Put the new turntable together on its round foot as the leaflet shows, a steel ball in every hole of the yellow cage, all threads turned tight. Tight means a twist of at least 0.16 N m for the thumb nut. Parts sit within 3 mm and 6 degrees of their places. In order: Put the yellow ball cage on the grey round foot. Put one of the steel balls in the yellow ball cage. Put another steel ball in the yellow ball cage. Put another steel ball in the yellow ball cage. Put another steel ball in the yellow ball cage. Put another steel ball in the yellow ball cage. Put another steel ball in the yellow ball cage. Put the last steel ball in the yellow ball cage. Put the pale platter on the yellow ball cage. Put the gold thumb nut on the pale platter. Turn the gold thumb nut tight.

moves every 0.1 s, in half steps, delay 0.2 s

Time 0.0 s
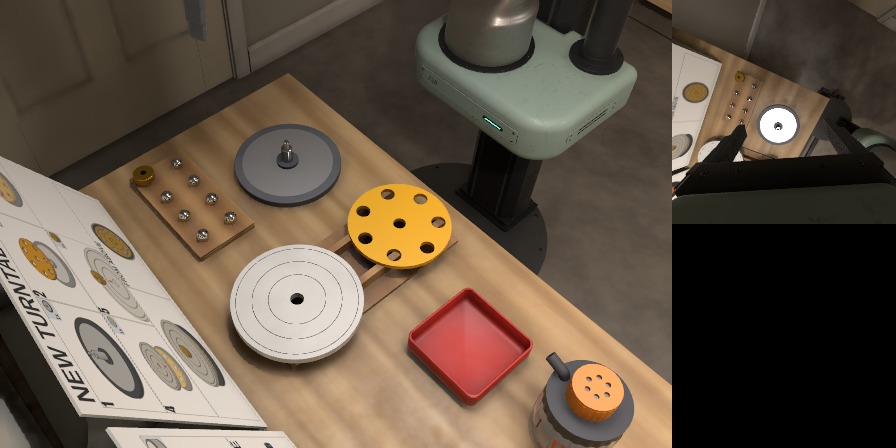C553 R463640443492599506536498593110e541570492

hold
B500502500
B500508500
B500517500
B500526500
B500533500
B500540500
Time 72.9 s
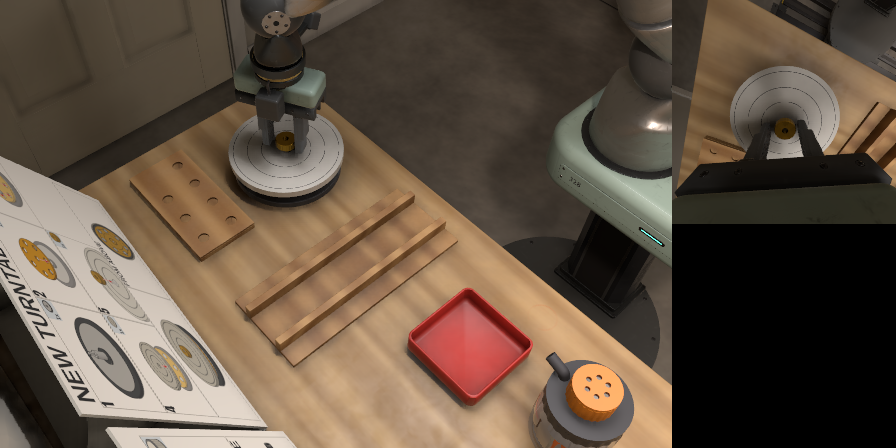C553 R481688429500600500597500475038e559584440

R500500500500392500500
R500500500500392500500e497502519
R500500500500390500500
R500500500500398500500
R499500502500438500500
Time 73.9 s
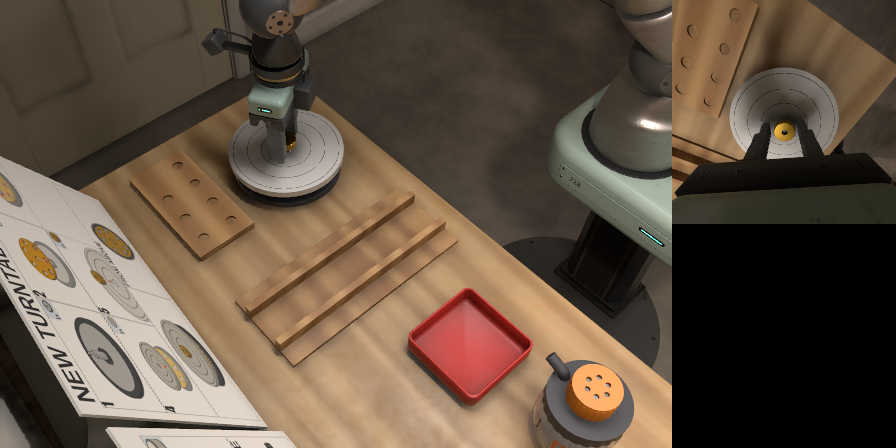C553 R481688429500600500528500596038e557585450

R501502498
hold
hold
hold
R500500500500500500462
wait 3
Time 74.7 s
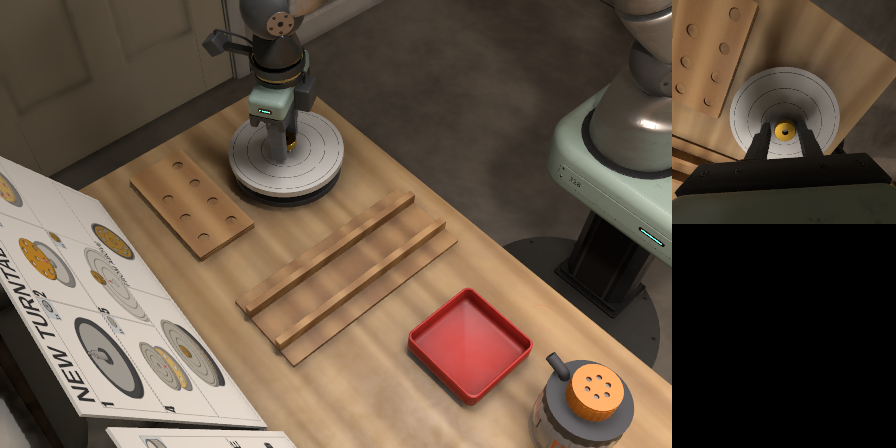C553 R481688430501600500528499596027e557585450

R501500498499524502500
R501500498499568502500
R499500497500600500500
R499500497500608500500
R499500497500610500500
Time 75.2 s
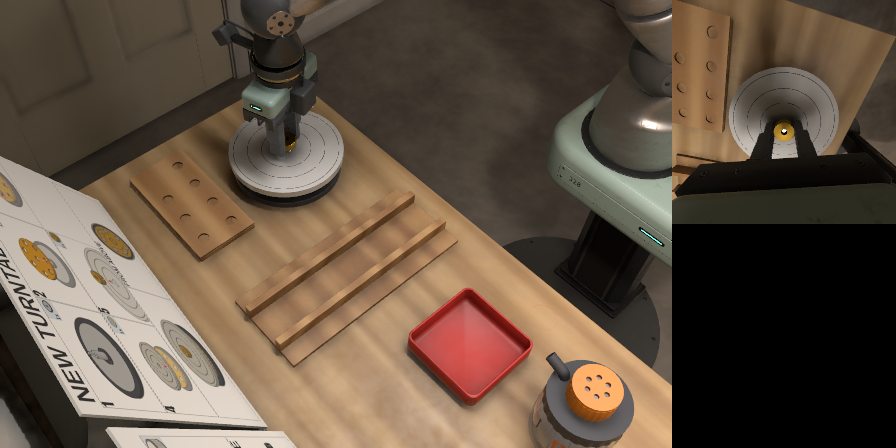C553 R481688430500600500559500581027e558585448

R499500497500612500500
R499500497500610500500
R499500497500610500500
R497500496500612500500
R497500496500610500500
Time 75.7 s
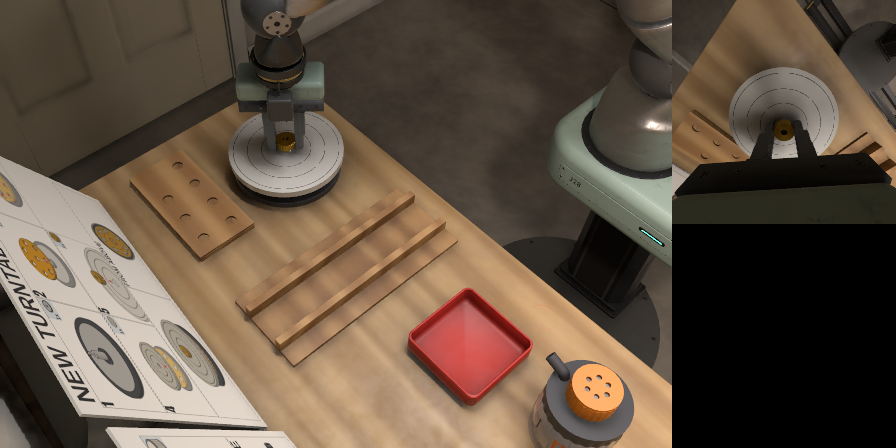C553 R481688430500600500600500490027e559584441

R497500496500610500500
R497500496500610500500
R497500496500612500500
R497500496500612500500
R496500498500610500500
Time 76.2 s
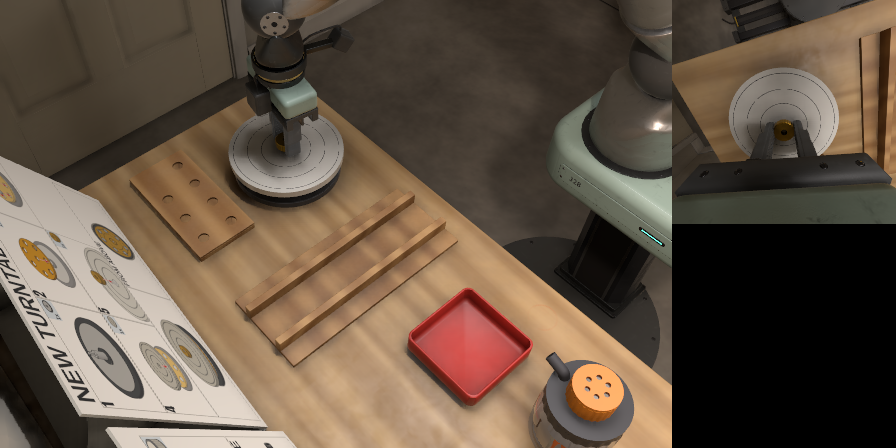C553 R482688430500600500541500409027e560584434

R496500498500610500500
R496500498500610500500
R496500498500610500500
R496500498500612500500
R498500499500612500500
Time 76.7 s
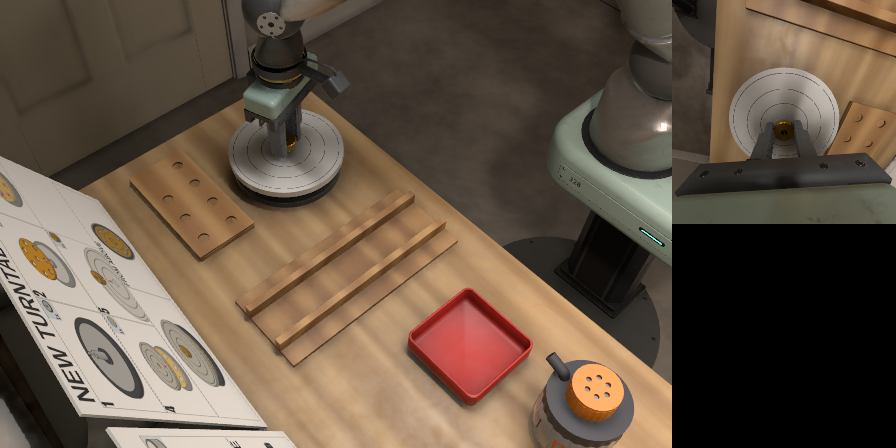C553 R482688429500600500442500419027e560585426

R497500501500610500500
R497500501500610500500
R497500501500610500500
R498500499500610500500
R500500500500610500500
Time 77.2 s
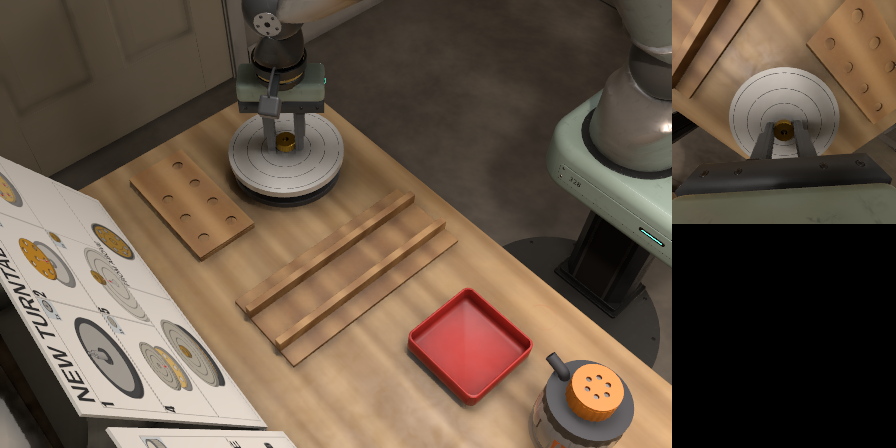C553 R481688429500600500401500510027e561588418

R500500500500610500500
R500500500501608498500
R500500500498608499500
R500500500500610500500
R500500500501610498500e498532456
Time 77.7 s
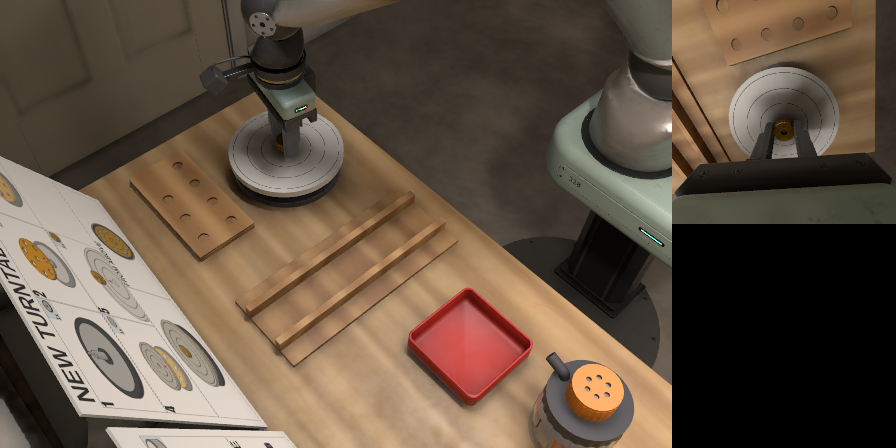C553 R481688429500600500459500591027e561592408

R501500498500584500500e497532458
R501500498500540500500
hold
hold
R501500498500498500511
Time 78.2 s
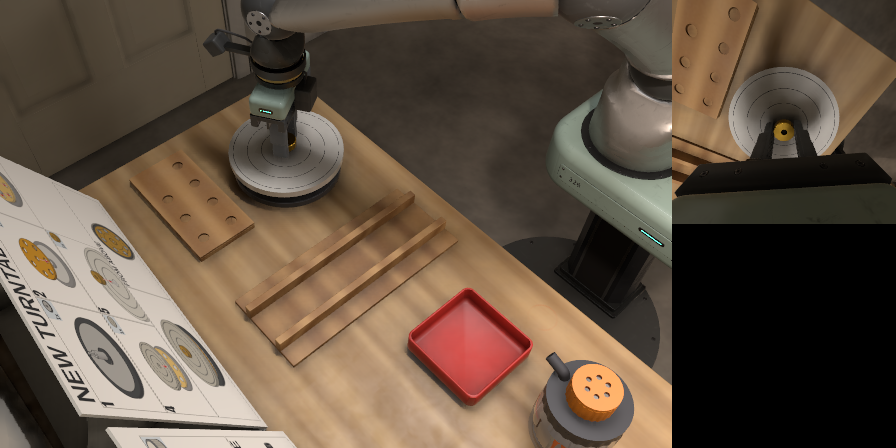C553 R481688429500600500529500596027e561598399

hold
hold
hold
R500500500500492500500
R500500500500454500500
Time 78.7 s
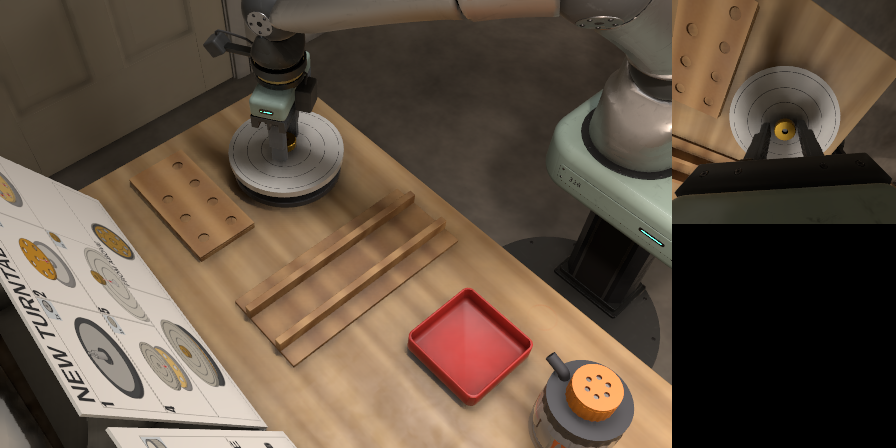C553 R481688429500600500528500596038e561598398

R500500500500412500500
R499500502500394500500
R499500502500392500500
R500500500500392500500
R500500500500390500500
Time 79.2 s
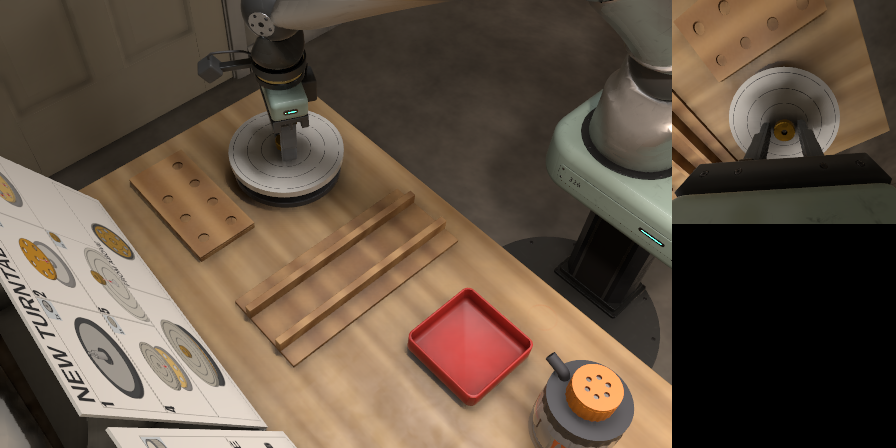C553 R481688429500600500463500593038e561594404

R500500500500390500500
R500500500500392500500
R501500498500392500500
R500498500500392500500
R500498500500390500500
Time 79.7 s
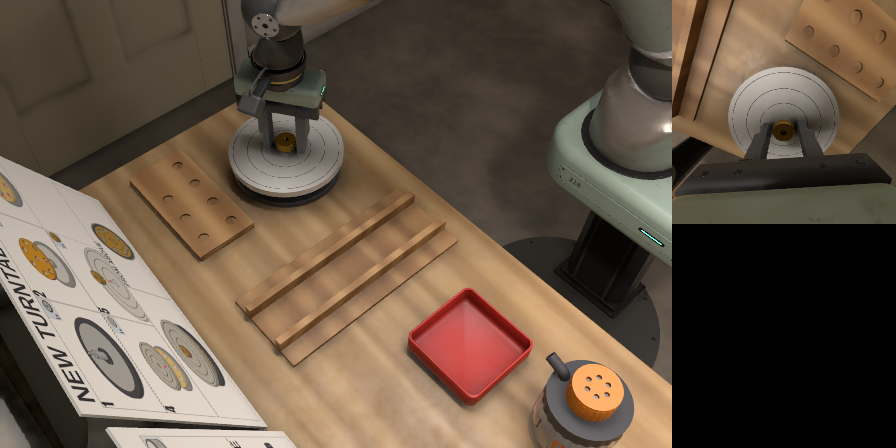C553 R481688429500600500401500515038e561589414

R500500500498390499500
R500500500500392500500
R500500500500392500500
R500500500500392500500
R500500500500392500500
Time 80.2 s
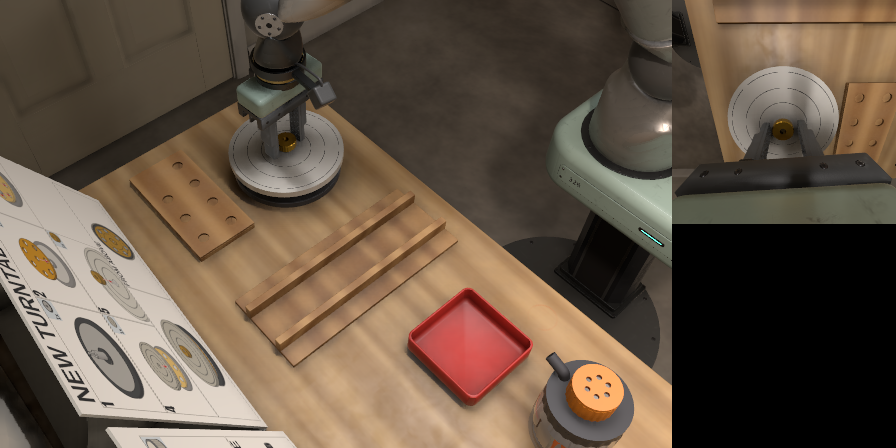C553 R481688429500600500437500422038e561586423

R500500500500392500500
R500500500500390500500
R500500500500390500500
R500500500500392500500
R500500500500392500500
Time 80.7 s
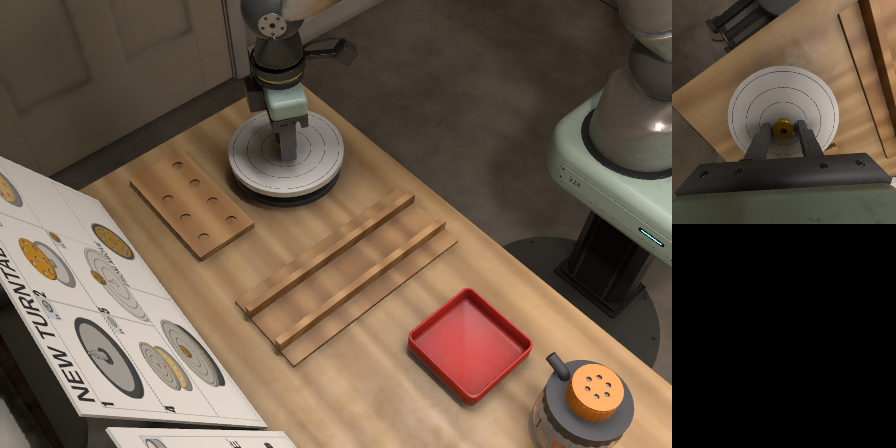C553 R481688429500600500536500407038e560585431

R500500500500392500500
R500500500500392500500
R500500500500392500500
R500500500500390500500
R500500500500390500500
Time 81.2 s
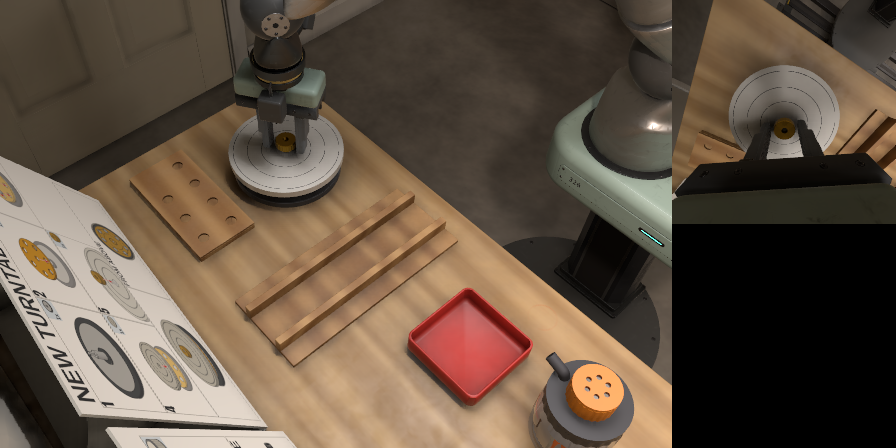C553 R481688429500600500599500483038e559584439

R500500500500392500500
R500500500500392500500
R500500500500392500500e498502521
R500500500500392500500
R500500500498390499500
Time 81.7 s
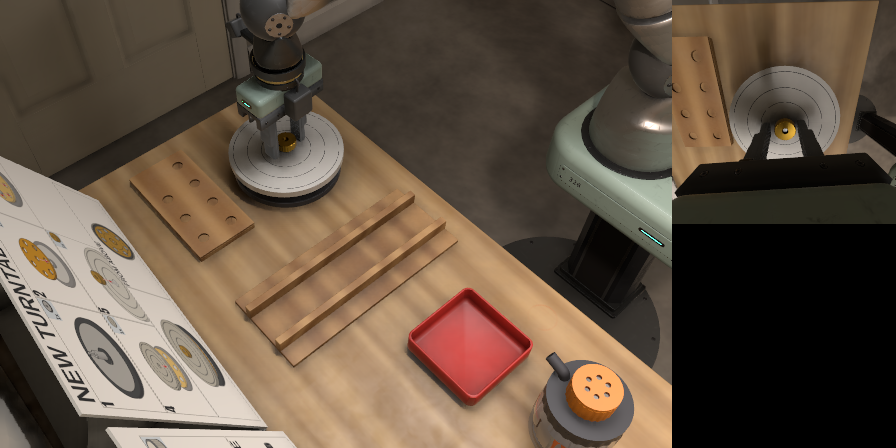C553 R481688429500600500564499577038e558585446

R499500502498398499500
R500500500499438502500
R501500498500480500500
hold
R499502502500500500500
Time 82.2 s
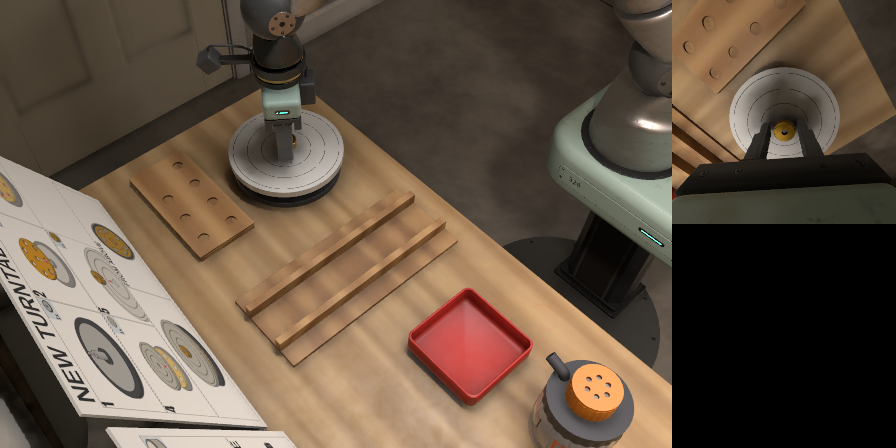C553 R481688429500600500489500599038e557586452

hold
R500500500500500500462
hold
hold
hold
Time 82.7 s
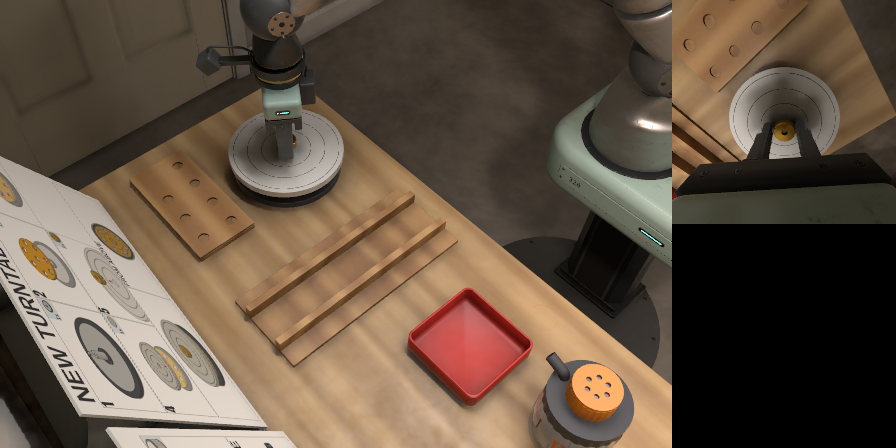C553 R481688429500600500489500599029e557586452

R501500498500508500500
R501500498500548500500
R501500498500588500500
R501500498500606500500
R501500498500610500500
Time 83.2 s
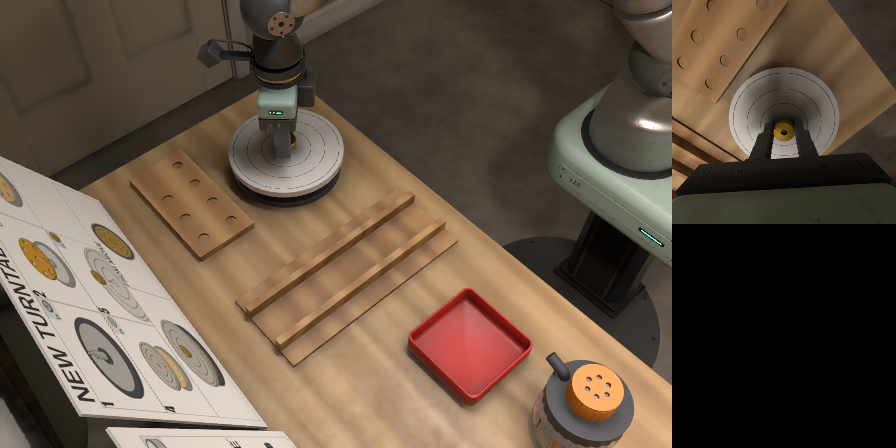C553 R481688429500600500514500599029e557586451

R501500498500610500500
R502500496500610500500
R500500496500610500500
R500500496500610500500
R500500496500610500500
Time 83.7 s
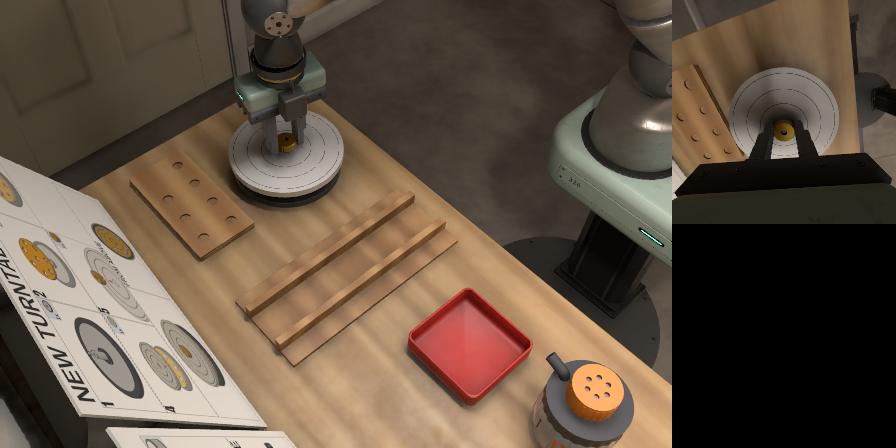C553 R481688430500600500592500538029e559585444

R498500495500610500500
R498500495500610500500
R497500496500610500500
R497500496499610502500
R496500496499610502500
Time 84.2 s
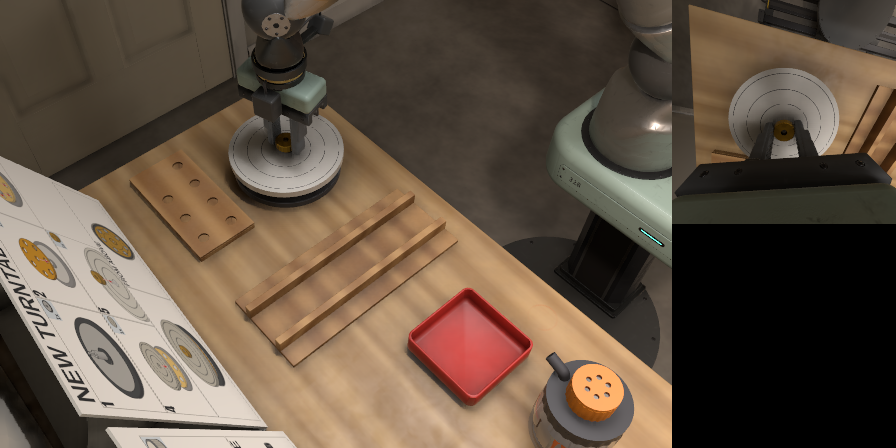C553 R482688430500600500579500439029e560584436

R496500496500610500500
R495500497499610502500
R495500497499610502500
R496500498499610502500
R496500500499610502500
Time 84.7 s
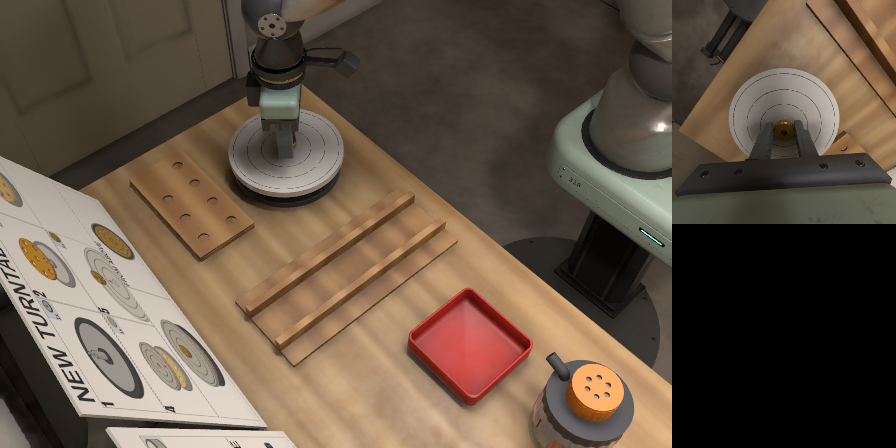C553 R482688429501600500487500401029e560585429

R496500500500610500500
R496500500502610501500e502512461
R497500501502610501500
R497500501502610501500
R497502501500610500500
